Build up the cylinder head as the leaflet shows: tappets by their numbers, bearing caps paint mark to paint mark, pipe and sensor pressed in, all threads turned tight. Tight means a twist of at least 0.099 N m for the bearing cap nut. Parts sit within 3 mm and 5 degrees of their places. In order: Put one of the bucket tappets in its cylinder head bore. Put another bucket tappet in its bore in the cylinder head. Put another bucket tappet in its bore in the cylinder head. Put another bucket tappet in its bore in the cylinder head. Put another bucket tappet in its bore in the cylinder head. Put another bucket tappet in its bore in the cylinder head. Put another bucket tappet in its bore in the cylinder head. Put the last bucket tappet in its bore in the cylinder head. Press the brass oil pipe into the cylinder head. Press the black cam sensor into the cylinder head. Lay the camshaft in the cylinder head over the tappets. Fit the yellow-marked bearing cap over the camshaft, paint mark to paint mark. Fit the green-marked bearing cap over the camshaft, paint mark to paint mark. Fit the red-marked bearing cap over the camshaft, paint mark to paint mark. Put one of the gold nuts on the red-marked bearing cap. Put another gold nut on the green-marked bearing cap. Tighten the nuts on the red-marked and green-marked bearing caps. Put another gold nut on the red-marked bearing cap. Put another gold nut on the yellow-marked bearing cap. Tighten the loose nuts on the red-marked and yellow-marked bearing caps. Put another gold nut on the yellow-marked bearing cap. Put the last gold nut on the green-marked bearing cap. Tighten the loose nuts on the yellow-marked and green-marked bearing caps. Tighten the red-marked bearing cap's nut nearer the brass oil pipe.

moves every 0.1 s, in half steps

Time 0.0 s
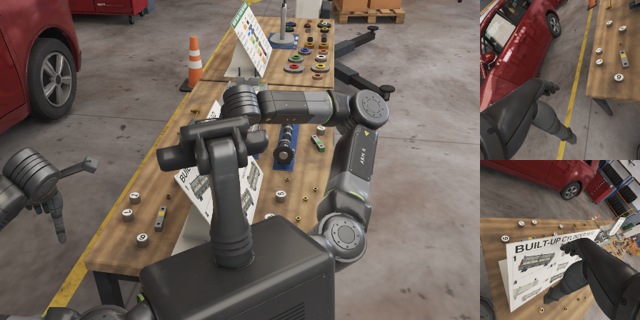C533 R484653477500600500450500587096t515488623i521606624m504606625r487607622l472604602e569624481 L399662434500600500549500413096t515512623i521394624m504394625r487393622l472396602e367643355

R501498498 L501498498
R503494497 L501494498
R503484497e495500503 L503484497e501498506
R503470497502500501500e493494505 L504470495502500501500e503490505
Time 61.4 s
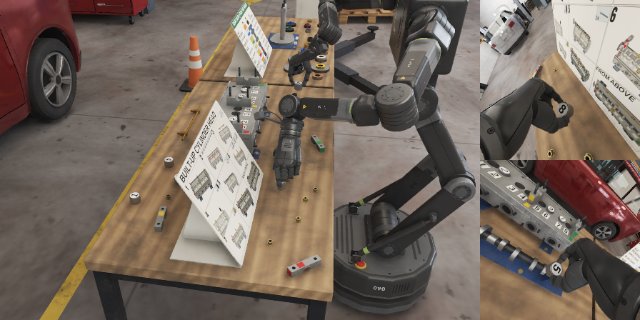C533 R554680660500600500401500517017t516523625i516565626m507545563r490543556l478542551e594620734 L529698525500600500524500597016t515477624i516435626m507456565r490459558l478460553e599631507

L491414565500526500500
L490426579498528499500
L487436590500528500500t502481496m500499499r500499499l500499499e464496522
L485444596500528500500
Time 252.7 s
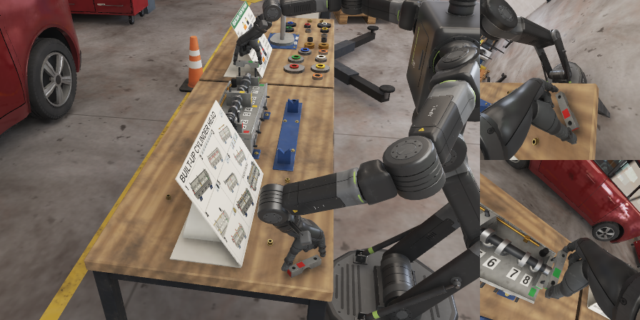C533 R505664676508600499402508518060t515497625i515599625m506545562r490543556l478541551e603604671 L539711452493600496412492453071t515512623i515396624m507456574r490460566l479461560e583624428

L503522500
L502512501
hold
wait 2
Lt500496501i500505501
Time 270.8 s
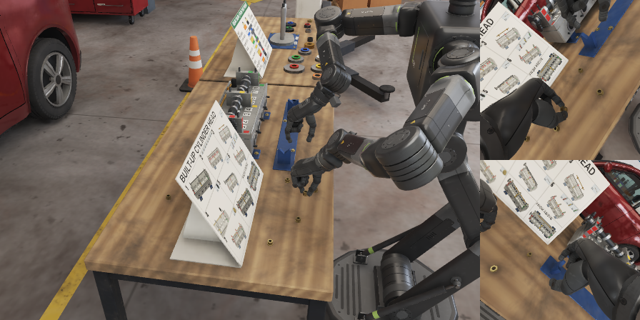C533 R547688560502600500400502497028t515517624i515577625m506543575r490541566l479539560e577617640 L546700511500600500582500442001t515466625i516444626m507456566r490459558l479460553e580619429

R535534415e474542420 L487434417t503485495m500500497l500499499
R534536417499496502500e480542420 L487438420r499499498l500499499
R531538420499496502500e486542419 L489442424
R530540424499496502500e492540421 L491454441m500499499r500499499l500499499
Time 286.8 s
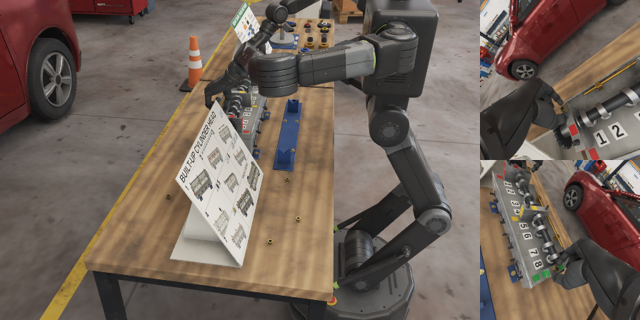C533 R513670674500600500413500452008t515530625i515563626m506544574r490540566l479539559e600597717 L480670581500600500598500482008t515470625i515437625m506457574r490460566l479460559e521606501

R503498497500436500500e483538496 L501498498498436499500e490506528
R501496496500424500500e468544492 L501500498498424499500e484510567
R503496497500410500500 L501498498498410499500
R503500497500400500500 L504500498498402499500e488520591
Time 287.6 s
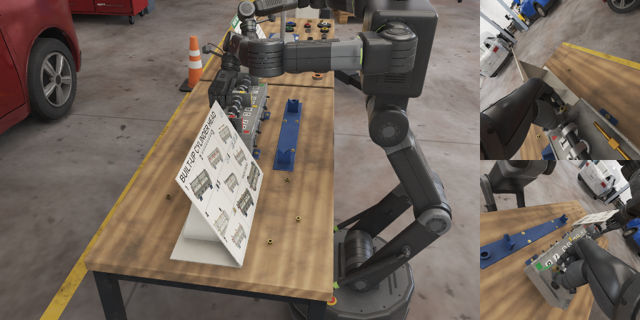C533 R513670674500600499530499405008t515530625i515563626m506544574r490540566l479539559e576608707 L481670581500600500536500593008t515470625i515437625m506457574r490460566l479461560e517606533

R504496498503428500500 L503496497500428500500e506484556
R504496498503456500500e468490476 L503496497501458498500
R503498500 L503498497500486500500
L503498497500498500500
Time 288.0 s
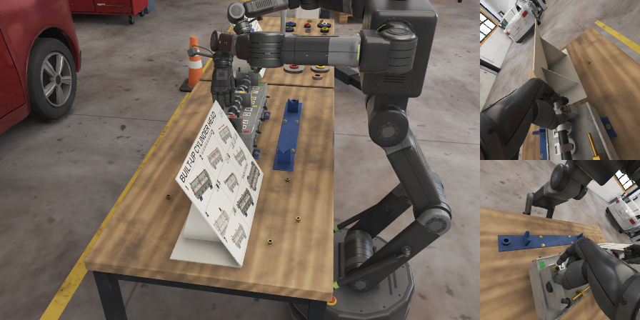C533 R513670674500600499561499421008t515530625i515563626m506544574r490540566l479539559e569606702 L481670581500600500502500600008t515470625i515437625m506457574r490460566l479461560e518604540

hold
R501498498502500501500t500503500i500497500 L501498498t500496500i500502500
R501498498502490501500t500506500i500495500 L501498498500508500500t500494500i501505500
R501498498500480500500i500494500 L501498498500516500500t500494500
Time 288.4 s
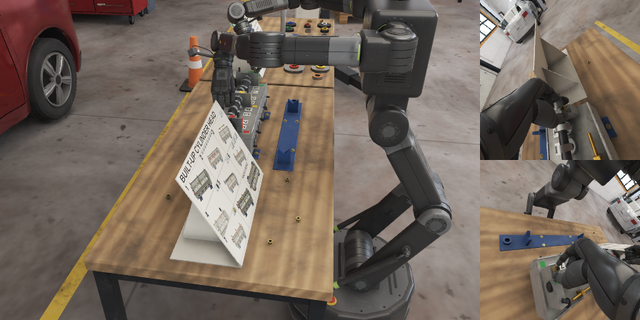C533 R513670674500600500563500422004t515533625i515561626m506544574r490540566l479539559e568606702 L481670581500600500504500600004t515467625i516438626m506457574r490460566l479461560e518604540

Rt500506500i501494500 L501498496500514500500t500494500i501505500
Rt501504499i501496499 L501498496502508501500t500496499i500503499
R503498497502502501500t501510496i502490496m500500498r500501498l500501498 L503498497502506501500t501489496i501508497m500500499r500500499l500500499
R503498497502510501500t502517493i503484493m500500497r500500497l501500497 L501498498500510500500t502483493i502514494m500500497r500500497l500500497
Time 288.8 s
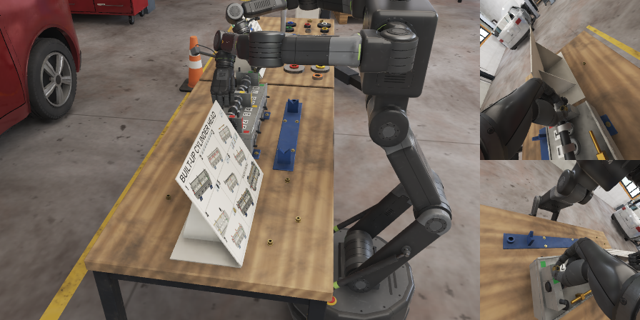C533 R513670674500600500567500426002t515535625i516559626m506544574r490540565l479539559e567607701 L481670581500600500512500599001t515465625i516441625m506457574r490460566l479461559e517603538

R503496497500544500500t502518493i503483493m500500497l501501497 L500498497500542500500t502481493i503516494e497484482
R501496498500582500500m500500497r500500497l501501497e554500538 L501498496500578500500m500500497r500500497l501500497
R501496498500602500500t502518494m500500497r500500497 L501496496500598500500m500500497r500500497
R501496498500606500500m500500497l500500498 L500496497500602500500m500500497l501499498
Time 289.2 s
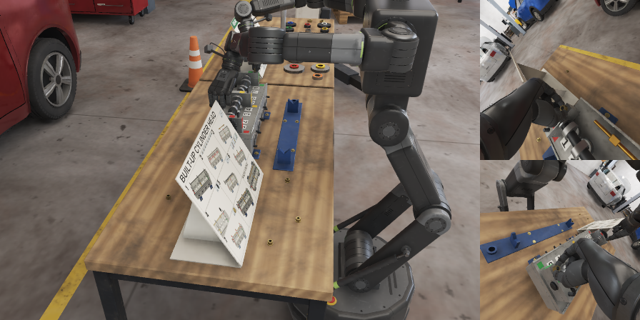C533 R513670674500600500523500403000t513536624i517558625m506544570r490540561l479540555e577607708 L481670581500600500557500582000t515464624i517442625m506456570r490460562l479461556e517598530

R501496498499610502500m500500497r500501497l500500498e590490544 L500498497502604501500m500500497r500500497l500500498e503472423
R501496498499606502500 L500498497502602501500
R501496498499598502500t505518494m500500497r500501497l500501498 L500496497500592500500i501515494m500500497r500499497l500500498
R498496499499586502500e556478517 L498496499500582500500e513488433
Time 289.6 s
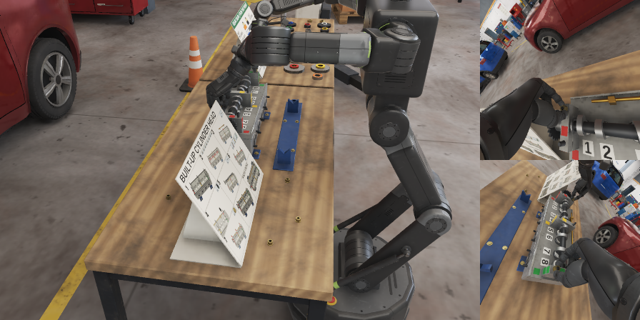C533 R513670674501600500449501414000t513536624i517558625m506544566r490541558l479540553e595604716 L480670581500600499598500522000t515464624i517442625m506456566r490460559l479461553e518594513

R500496500502580501500t506518494m500500497r500501498l500501498 L498498499503576500500m500500497l500499498
R501496498502572501500 L500496497503570500500m500499498r499499498e516488446
R503496497499568502500 L500496497502564501500
R503496497499566502500m500501499r500501499 L500496500500562500500
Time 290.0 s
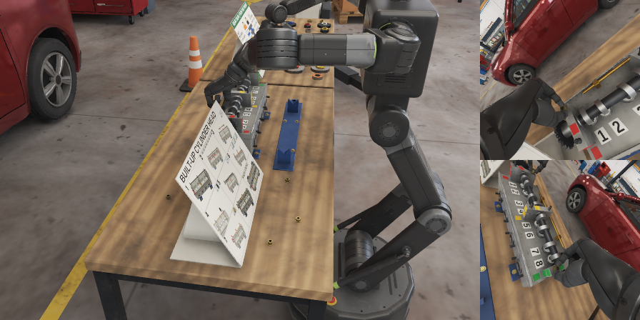C533 R513670674500600500412500453000t514536624i517558625m506544563r490542557l478541551e602601717 L480670581500600499595500470001t516464625i516442625m506455564r490459556l479460551e521592502

R503498497500566500500 L500498500501562498500m500499499r500498499l500499499e512488469
R501496498500568500500e494510498 L501498498501564498500e510474485
R501496498500570500500 L501498498501566498500
R501496498500566500500 L501498498502562501500
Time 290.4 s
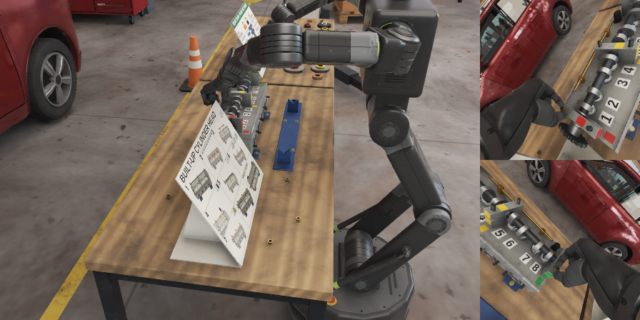C533 R513670675500600500400500501001t514536624i517558625m506545563r490542556l478541551e602602717 L480670581501600499571499429001t515464625i516442625m506454563r490457556l478459551e523587498

R501496498500558500500 L500496500502554501500
R501496498502554501500 L500496500502552501500e501548480
R501496498501554498500t506518494 L502498501502554501500
R500496497501564498500 L502498501500560500500e500594487
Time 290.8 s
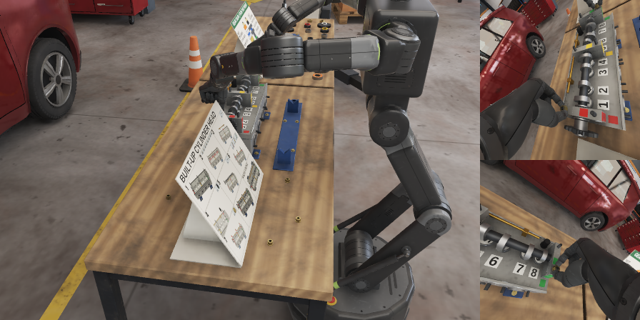C533 R513670675500600500409500541001t515536624i517558625m506545563r490542556l478541551e595604716 L480670581500600500538500408001t516465625i516442625m506454563r490457556l478459551e524595495

R501498498501574498500 L502496501500570500500e499602502
R501498498500582500500e427506469 L503498500501580498500e493588528
R501498498500592500500 L503498500500590500500
R501496498501602498500e416508455 L503498500500600500500
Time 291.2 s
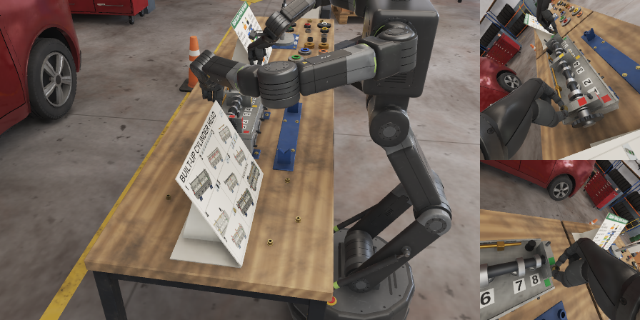C533 R513670675499600499448500585001t516535625i517558625m506545563r490542556l478541551e580606710 L480670581500600500482500402001t516465625i516442625m506454563r490457556l478459551e522612500

R501498498500608497500e416506448 L504498501500604500500
R501498498500604497500e425488447 L506498499500602500500
R501498498500590497500e438466455 L506498499498588499500
R501496498501570498500e454462465 L506496499498568499500e491492591
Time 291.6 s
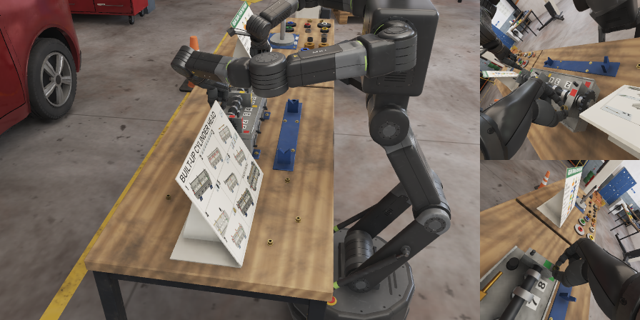C533 R513670674499600500518501598001t515535625i517558625m506545563r490542556l478541551e565603700 L480670582500600501423501437001t517464625i516442625m506454563r490457556l478459551e518613521

R504496498501538498500 L506496499497538500500
R503496500
hold
L505496497498500499500t499482493
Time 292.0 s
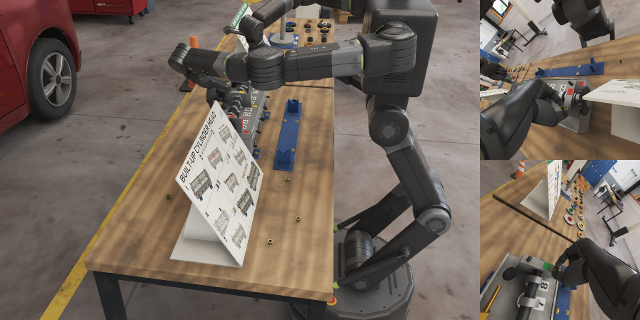C533 R514670674500600500534500594001t517535625i517558625m506545563r490542556l478541551e563601697 L480670582499600501413500450001t517464625i516442625m506454563r490457556l478459551e517612527

hold
R501498498500502500500
Rt503518494i501486495 Lt501483494i503514495
R503496500500498500500t501508498i500493498e497492497 Lt500492498i501507498
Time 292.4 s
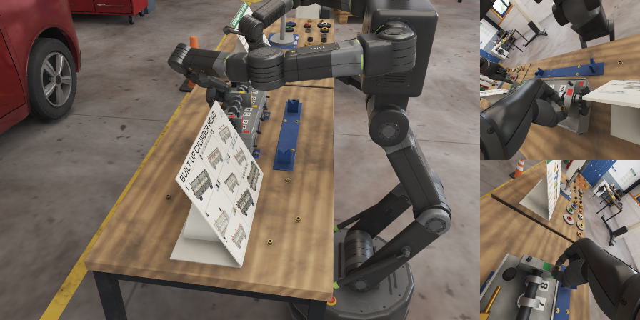C533 R513670674500600500535500594001t517535625i517558625m506545563r490542556l478541551e563601697 L480670582500600501413500450001t515465625i516442625m506454563r490457556l478459551e517612527

R503496500500496500500t500499500i501500500e497484497 L503498500500496500500t501500500i499500500e497500503
R503498500500470500500t500499500i501501500e506472505 L503498500500468500500t500501500i499499500e500500464
R503498500500430500500t500499500i501501500 L501498498499430502500t500501500i500498500
R501496498500404500500t500498500i500502500 L503498497500404500500t500501500i500498500
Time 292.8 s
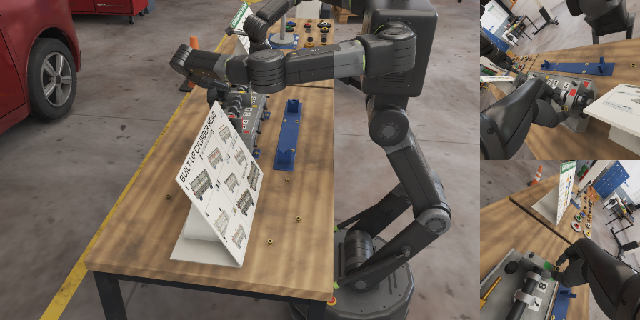C533 R513670675500600500510500600005t517533625i517559626m506545563r490542556l478541551e565596699 L480670582500600500428500430005t515467625i516440625m506454563r490457556l478459551e518612518

R501496498500396500500t500497500i500503500 L503498497500394500500t500502500i499497500e522494387
R503498500500398500500t500497499 L503496497502398501500t500502499
R503498500500404500500m500500501r500500501l500500501 L501496498502406501500e523472424
R501498498499414502500t499499500i499501500m500499505r500500503l500499503 L500498500502414501500i500501500m500500502r500501502l500501503e517456447
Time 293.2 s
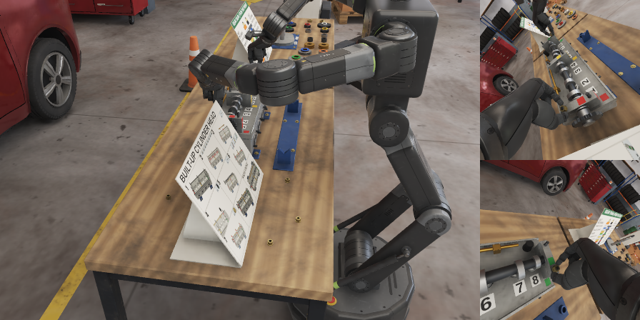C533 R514670674501600500440500580009t517530625i517562626m506545563r490542556l478541551e579595709 L480670581500600499494499400008t515469624i515437625m506454563r490457556l478459551e522609498

R498498499499426502500t499500500m500500506r500499503 L500498500502426501500i500501500m500502506r500502506
R500500500499434502500t499501500i499500500m500498505r500498507l501498505 L501500498502434501500i500500499m500503506r500501504l501502506
R500496500500438503500t499501500i499500500m500500502l500500503 L501496498502438501500i500499500m500500505r500503504l501501503e504450495
R501496498500440503500m500500502r500500504l500500503e547498515 L503498497501440498500m500499504r500502504e499446507
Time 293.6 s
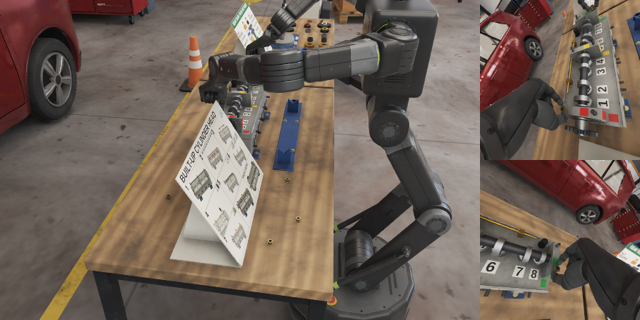C533 R513670675500600500409500541008t516530625i516563626m506543569r490540563l478540556e592596715 L480670581499600499544500410007t515469624i515437625m506457569r490459561l479461556e524599493

R501496498499442502500m500500502r500500502l500500502 L504498498501442498500m500499504l500500502
R501494498500444500500m500500502r500500502 L501496498500444500500m500500502
R503500500500444500500m500500502l501500501 L500500497500442500500m500500502r500500502
R501498498500444500500m500500502l501500501 L498496499502442501500m500500502l501500502
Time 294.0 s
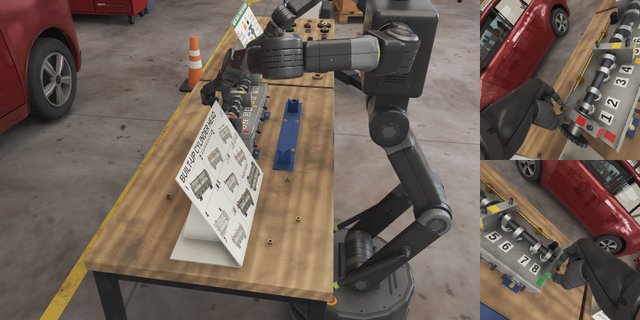C533 R513670674500600500400500499008t516530625i515563626m506544571r490540566l478540558e599595717 L480670581500600499577499436008t515469624i515436626m506456572r490461564l478461558e523594496

R501498498500442500500m500500502 L501496498502442501500r500499501e490506525
R501496498500442500500m500500502l500499501 L503498497500442500500r500499501
R500498500500442500500 L503500497500440500500l500500501
R500498497499440502500e494520501 L501500498500440500500
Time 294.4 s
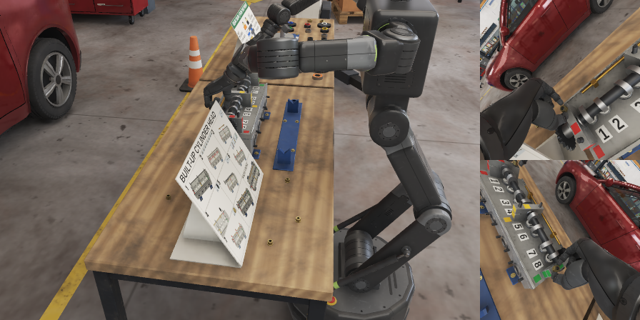C533 R513670675501600500409501458008t516530625i515563626m507543574r490540566l479539559e600594717 L480670581500600500597500474008t515469624i515437626m506456574r490460566l479461559e521596501

R501498496499440502500e493538502 L501498498500440500500
R504498498502438501500 L503498497500438500500
R503496497502426501500e472540493 L504498498500428500500e484504564
R501496496500412500500 L503498497498414499500
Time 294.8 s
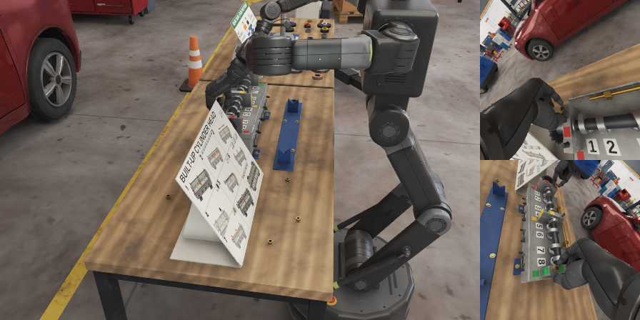C533 R513670674500600501439501420008t516530625i515563626m507544574r490540566l479539559e597602716 L480670581500600501597500522008t515469624i515437626m506456574r490460566l479461560e518597511

R503500497498402499500 L501498498498404499500
R501496496500396500500 L501500498498396499500e493524585
R502498494502396501500e413508461 L503500497498396499500
R504498495502396501500 L504498498500396500500
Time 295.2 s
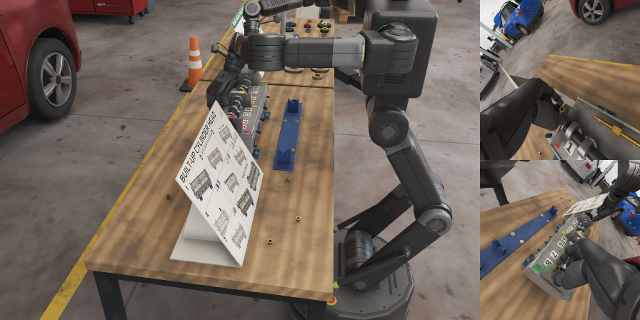C533 R513671674500600500509500400008t516530625i515563626m507544574r490540566l479539559e581607710 L480670581500600500557500582008t515469624i515437626m506456574r490460566l479461560e517602529

R503494497503404500500 L504496498500406500500e505526571
R503498497503422500500e434494457 L505500497498424499500e506508559
R501496498503452500500 L504498498500454500500
R503496500503480500500 L504496498500482500500
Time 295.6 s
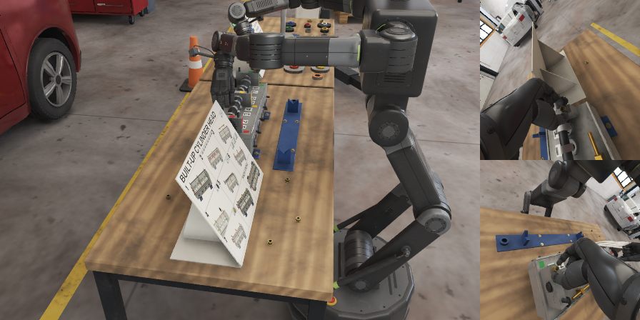C533 R513670674500600499560499420008t516530625i515563626m507544574r490540566l479539559e569606702 L481670581500600500505500600008t515469624i515437626m506456574r490460566l479461560e518605540

L503498497500496500500
hold
Rt499502500i500498500 Li500501500
R500498497500496500500t499506500i500494500 L501498498500496500500t500496500i500505500
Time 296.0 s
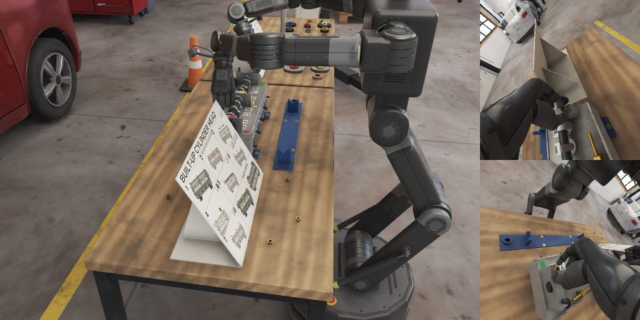C533 R513670674500600500562500421008t515531625i515563626m507544574r490540566l479539559e568606702 L481670581500600500503500600008t515469624i515437626m506456574r490460566l479461560e518605540

R501498498500490500500 L501498498500490500500e502494514
Rt500506500i501494500 Lt500496500i501506500e502488510
R503498497t500503499i500496499 Lt500499500i501506500
R503498497500502500500t501510497i502490497m500500499r500500499l500500499 L503496497502504501500t500496499i501506498l500500499
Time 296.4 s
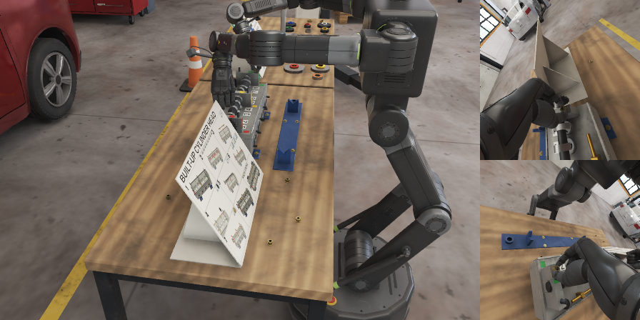C533 R513670674500600499565500424002t515534625i516559627m507544574r490540566l479539559e568606701 L481670581500600500499500600003t515467624i516441626m506456574r490460566l479461560e518604541

R503498497501506498500t502516494i503484494m500500497r500500497l501500497 L503498497502506501500t501490496i502512495m500500497r500500497l500500498
R501498498500536500500t502519493i503482493e520496516 L501498498500536500500t502483494i503517492l501500497e499482489
R501498498502576501500t502520493i503481493m500500497r500500497l501501497 L500498497500576500500i503516493m500500497r500500497
R501496498502600501500m500500497r500500497l501501497 L501496498500598500500m500500497r500500497l501499497
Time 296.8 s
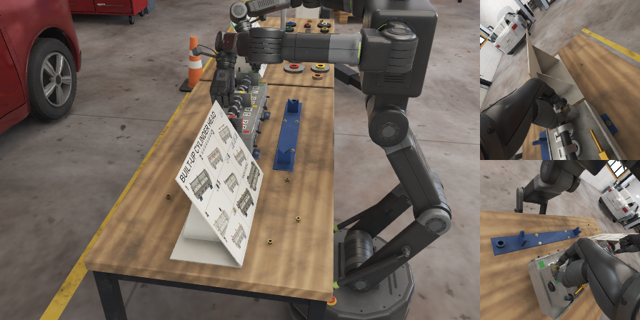C533 R513670674500600500542500409000t514535624i516558626m507544571r490540563l479539556e573605705 L480670581500600500527500596001t515465624i516443625m506456571r490460563l479461557e517600537

R501496498500606500500m500500497e583494547 L501496498500606500500m500500497r500500497e497466433
R501498498499606502500m500500497r500500497l500500498 L500498497500606500500m500500497r500500497l500500498
R500498500499608502500 L500496497502606501500m500500497r500500497l500500498
R500496500499600502500t505519493m500500497r500501497l500500498e575486527 L500496497502598501500
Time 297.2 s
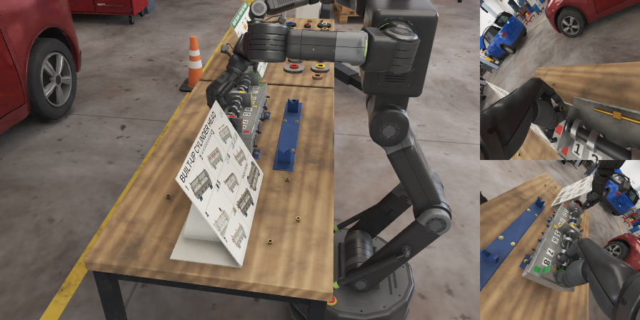C533 R513670674501600500466501406000t513535624i516557626m507544567r491540559l479540553e591604714 L480670581500600499587500549001t515465624i517443625m507456567r490460560l479460554e517594521

R500496500499586502500e556476520 L501496498500584500500i502516494m500500497r500499497l500499498
R500498500500578503500m500500497r499501498l500501499 L500496500500576500500
R501498498502572501500 L500496500501570498500m500500497l500499498
R504496498500566500500 L501496498503566500500m500499498r499499499
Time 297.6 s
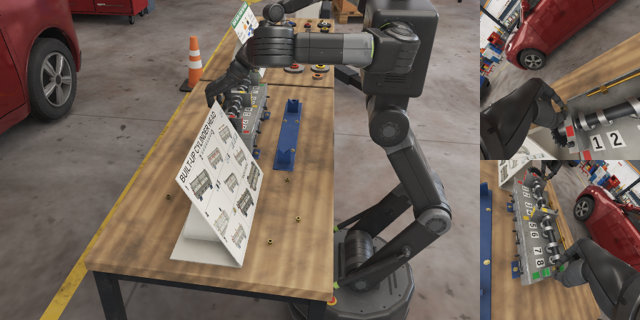C533 R513670674500600501419501441000t515535625i516557626m507544564r490541557l479540552e600600717 L480670581500600499600500492001t515465624i516443625m507456564r490459557l478459552e520592507

R503498497500562500500m500501499r500501499l500501499 L501498498502562501500e514496454
R503498497500564500500e507506503 L501496498502564501500
R503498497500568500500 L501498498501566498500r500498499l500499500
R503498500500570500500 L503498500501570498500e509482482
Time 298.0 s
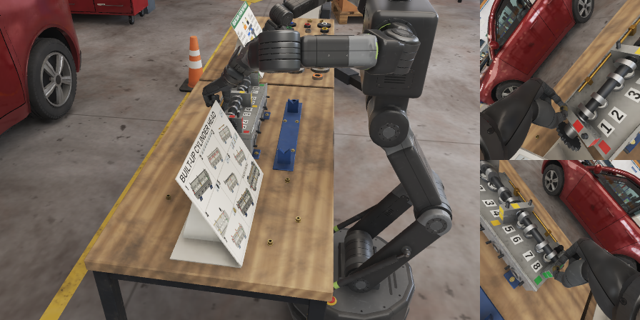C533 R513670674500600500401500485001t514535624i516557626m507545563r490542556l478541551e602601717 L480671581500600499585500448001t515465624i516443625m507455563r490458556l478459551e523591498

R501496498500568500500 L503498500500568500500
R501496498500562500500 L503496500502560501500
R501498498500556500500 L501496498502554501500e502518488
R501498498502554501500 L501496498500552500500e501554480
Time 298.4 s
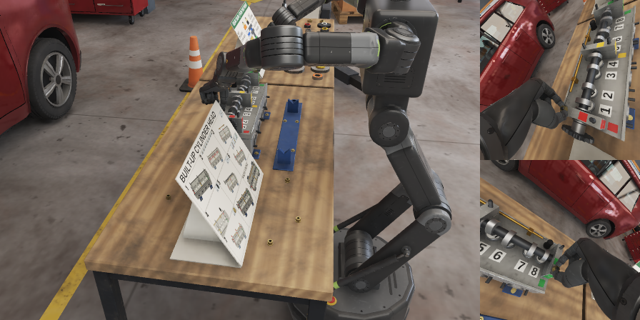C533 R513670675500600499405500530001t514535624i516557626m507545563r490542556l478541551e597601716 L480670581500600500553500415002t515465624i516443625m507455563r490457556l478458551e524590496

R501498498501558498500 L503498500500556500500
R501498498501564498500 L503498500500566500500e498592496
R501498498501570498500 L503496500502572501500e497602510
R501498498501578498500 L501498498501578498500
